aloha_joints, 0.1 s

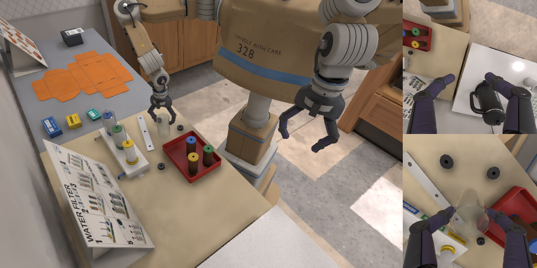R joints 86 52 -124 120 -58 -20 42, 271 -331 103, 0 0 -100, -35 94 0, 52, tips 0 -34 146, 0 35 146. L joints 138 19 -120 86 -84 45 56, 406 237 462, 0 0 -100, -1 100 0, 54, tips 0 35 146, 0 -35 147. Torso joints 631. Base. Camera 871 255 888, -58 -37 -72, -56 82 4
[2.406, 0.339, -2.100, 1.493, -1.470, 0.782, 0.984, 0.43, 0.000, 0.035, 0.146, 0.000, -0.035, 0.147, 1.507, 0.902, -2.163, 2.090, -1.008, -0.348, 0.740, 0.41, 0.000, -0.034, 0.146, 0.000, 0.035, 0.146, 0.631, 0.000, 0.000, 0.000]

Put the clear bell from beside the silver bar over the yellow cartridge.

[2.406, 0.340, -2.100, 1.494, -1.470, 0.782, 0.985, 0.43, 0.000, 0.035, 0.146, 0.000, -0.035, 0.147, 1.561, 0.919, -2.145, 2.141, -1.065, -0.316, 0.783, 0.29, 0.000, -0.011, 0.140, 0.000, 0.000, 0.136, 0.631, 0.000, 0.000, 0.000]
